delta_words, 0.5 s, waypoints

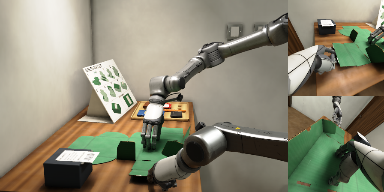R 42 445 1163, -2 100 -1, -33 -2 -94, 81, tips 11 1 134, 25 99 135, 6 99 136, -11 100 131. L 82 446 838, 23 79 57, 97 -17 -16, 0, tips 27 -86 101, 30 -120 131, 5 -43 70, -11 -40 64. Base. Camera 463, 0 22 98, 100 1 0

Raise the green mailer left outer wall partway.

R right 1 down 11 away 1 tipaway 1 tipright 1 close 2t501504501i500500500m500505501r500499500 L up 7 away 3 tipaway 0t500501501i502501500m500500498r500500500 B500500500
